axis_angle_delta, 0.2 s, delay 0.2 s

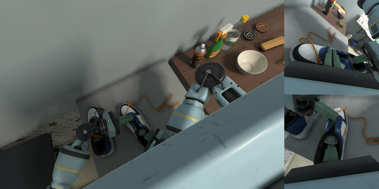R 369 -7 78, 65 23 -72, 34 -94 0, 0. L 477 3 93, -22 -87 -44, -92 3 39, 3. Base. Camera 307 -37 744, 33 -11 -94, -59 -80 -11

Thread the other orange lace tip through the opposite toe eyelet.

right position: -1.3 -0.1 0.6; rotation: -0.04 0.96 -0.29 0.1
left position: 0.4 -0.9 0.9; rotation: 0.95 0.14 -0.28 1.8; gripper: 0.3
base: 0.0 0.0 0.0
